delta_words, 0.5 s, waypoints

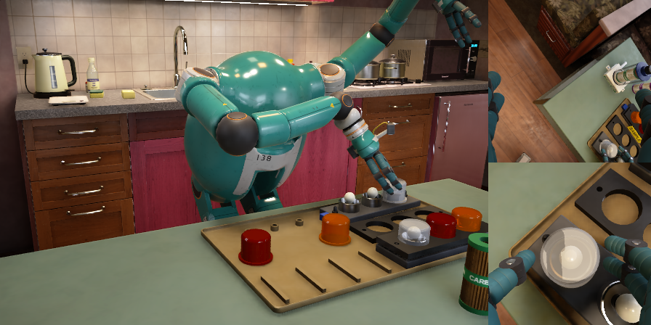R 376 351 1071, 59 79 -18, -29 0 -96, 67, tips 0 -43 146, 12 42 147, -12 41 147. L 657 -13 1352, 47 78 -42, -25 -34 -91, 126, tips 0 75 145, 12 -74 147, -12 -74 147. Base. Camera 418, 0 27 96, 100 -1 0

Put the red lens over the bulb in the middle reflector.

R left 60 up 40 near 50 cw 7 open 1t500499500i500500500m500500500 L left 1 B500500500
